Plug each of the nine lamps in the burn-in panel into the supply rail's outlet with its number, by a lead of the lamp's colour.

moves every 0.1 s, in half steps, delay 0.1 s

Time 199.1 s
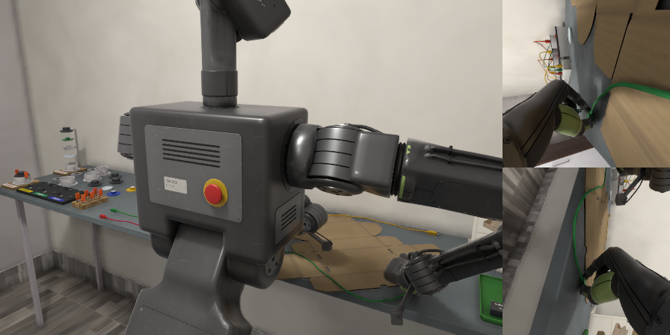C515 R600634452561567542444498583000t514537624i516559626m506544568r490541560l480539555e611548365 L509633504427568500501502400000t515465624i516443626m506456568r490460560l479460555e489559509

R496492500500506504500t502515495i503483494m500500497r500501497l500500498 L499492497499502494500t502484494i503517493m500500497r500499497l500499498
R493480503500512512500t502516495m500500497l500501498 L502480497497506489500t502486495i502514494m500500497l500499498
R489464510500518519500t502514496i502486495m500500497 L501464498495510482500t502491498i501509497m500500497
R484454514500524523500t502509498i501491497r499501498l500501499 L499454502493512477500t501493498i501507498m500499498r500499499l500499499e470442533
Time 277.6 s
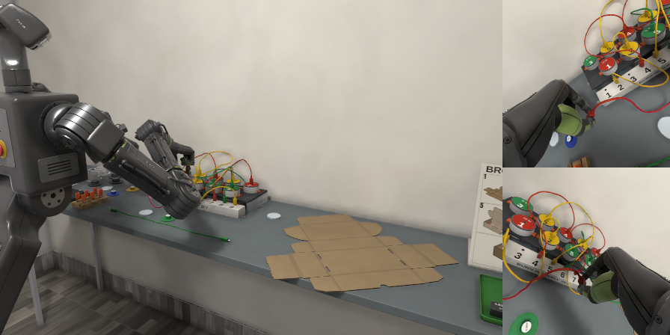C515 R438593579515598514563479575001t515536624i516558625m506545564r490542557l478542552e452593495 L381596610507600497449501414001t515465625i516443626m507455563r490457557l478458551e293530606

R459460581519512522500e462484587 L518472554487500475500
R459462581518512521500 L520482548487500475500
R458462578518512521500e468470577 L521496539486500477500e488506497
R460464579519514522500t501509497i501492497m500500499r500501499e486452567 L524508534484498476500e496510500
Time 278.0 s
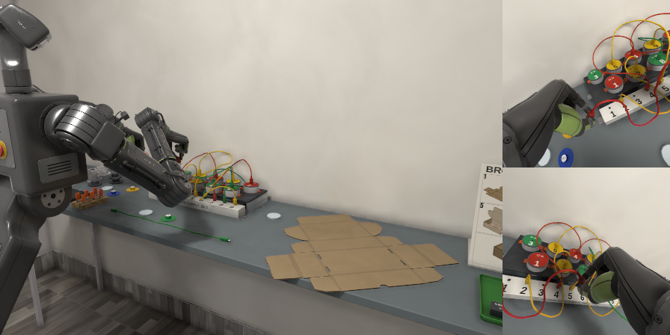C515 R428584598501596526573481565001t515536624i516558625m506545564r490542557l478542552e443591514 L386590622525596486449501414001t515465625i516443626m507455563r490457557l478458551e286531605

R465478579521514523500t501510497i501490497e499446554 L526520526486498477500
R470496578523514524500t502512496i502488496e492462540 L528534520486500477500i502510497
R479526572522514525500t502514495i502487495e476496523 L531550510487500475500t502488496i502512496r500500499
R490554562522514525500t502515494i502485494e468522506 L531560503487498475500t502490497i502510497
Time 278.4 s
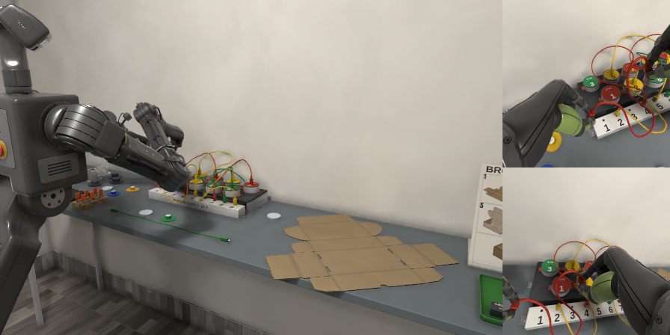C515 R420580617488590541583486554000t514536624i516558625m506545563r490543557l478542552e440583525 L393595627542587475450500414001t515465625i516443626m507455563r490457557l478458551e286536605

R500580549523514524500t502517494i502484494l500500499e470538488 L531568500486498477500t502488496i502512496
R509592539521514523500i503484494m500500499e473540479 L532568499486500477500t502487496i502514495
R513592532519512519500r500501499e478536479 L525564497488500478500t501489497i501512496
R516580527515510517500e482526484 L518558497490498482500t502487496i502514495
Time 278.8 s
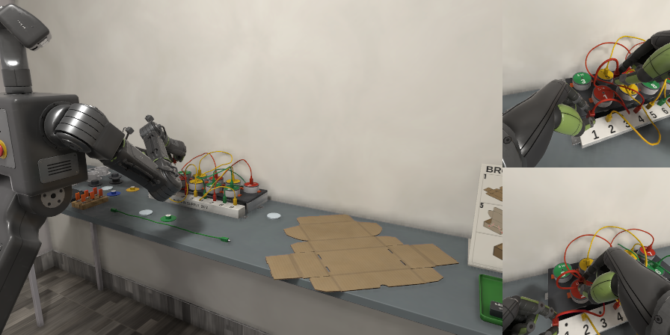C515 R419597629478580556590494544000t514537624i516558625m506545563r490543556l478542551e433590523 L400609628556576467450499414001t516465624i516443626m507455563r490457556l478458551e290548606

R518560521513508513500e488516493 L511544497492498486500t501489497i502512496m500500499
R518538513509506508500 L506530499495500490500t501491497i501509497
R511520505t502514495i502486495 L502516497m499500500
R506506499t502509497i501491497 Lm500500501
